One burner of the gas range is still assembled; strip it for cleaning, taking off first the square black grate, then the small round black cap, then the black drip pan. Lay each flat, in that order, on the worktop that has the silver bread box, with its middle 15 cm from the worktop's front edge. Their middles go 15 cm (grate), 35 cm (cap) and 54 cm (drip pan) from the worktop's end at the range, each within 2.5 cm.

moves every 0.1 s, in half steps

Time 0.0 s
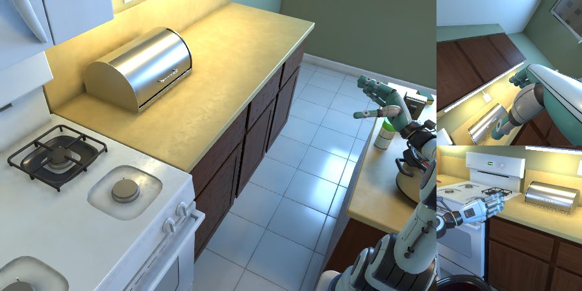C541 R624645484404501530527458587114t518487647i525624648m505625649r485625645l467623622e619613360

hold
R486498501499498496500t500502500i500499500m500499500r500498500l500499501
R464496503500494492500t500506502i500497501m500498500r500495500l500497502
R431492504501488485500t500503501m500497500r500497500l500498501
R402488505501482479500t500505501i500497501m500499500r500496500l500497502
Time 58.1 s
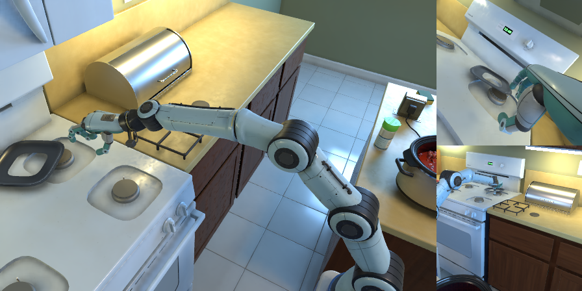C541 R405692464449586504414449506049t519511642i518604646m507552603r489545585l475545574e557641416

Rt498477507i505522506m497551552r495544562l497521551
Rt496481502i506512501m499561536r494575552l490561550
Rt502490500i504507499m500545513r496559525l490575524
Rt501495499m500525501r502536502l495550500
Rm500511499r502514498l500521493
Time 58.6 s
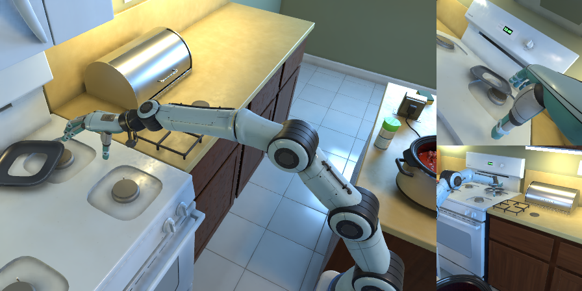C541 R405692464449586504414449506114t518487647i525624648m505622649r483619646l466617626e557641416

Rr503509499l501507496
Rt500502501i500497501m500499500r502501499l500504498
R488498493499500504500
R473496484500500508500t500505501i500497501m500499500r500499500l500498501
R459496475501500512500i500497500m500497500r500497500l500498501
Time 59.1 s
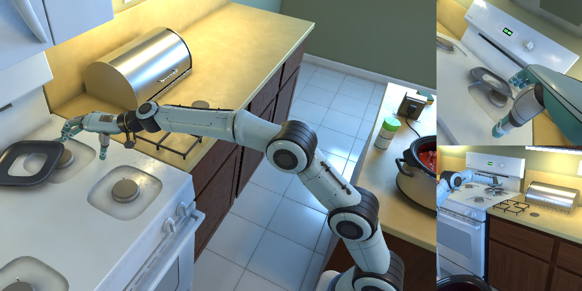C541 R403692463447585504415447506112t518491648i525621649m505622649r485623644l467619624e556642416

R454498470501500514500t500505501i500498500m500498500r500494500l500497502
R454498470502500516500t500501500i500501500m500499500r500499500l500502499
R453500468502500516500t500503500i500498500m500497500r500498500l500499500e475524492
R453498468500500516500t500504500i500495500m500494500r500496500l500498501
R451502468500500516500t500504500l500495502
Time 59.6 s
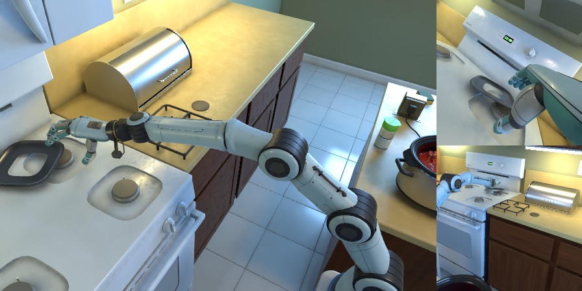C541 R393692456438579504422438506101t518497648i525616650m505616649r486616644l467615626e551647414

R452504472500500516500t500504500i500497500m500494501r500494500l500497502
R454504472502500518500t500504500i500496500m500494501r500494500l500497501
R462504478502500516500t500504500i500496500m500495500r500494500l500498501
R472508484501500514500t500503500i500496500m500496500r500495500l500497501
R481510490501500512500t500503500i500496500m500496500r499495500l500496502
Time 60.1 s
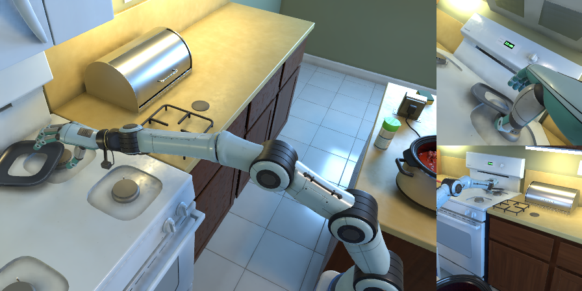C541 R384692452430572505429430505089t518503648i525610649m505609649r486608644l467609629e546655412

R484514494500500510500t500503500i500495500m500495500r499496500l500496501
R487514497500500510500t500503500m500495500r500495500l500496501
R487514499500500510500t500504500i500496500m500495500r500496500l500496500
R489516498500500510500i500496500m500495500r500495500l500496500
R490516500500500510500t500504500i500495500m500495500r500496500l500497500
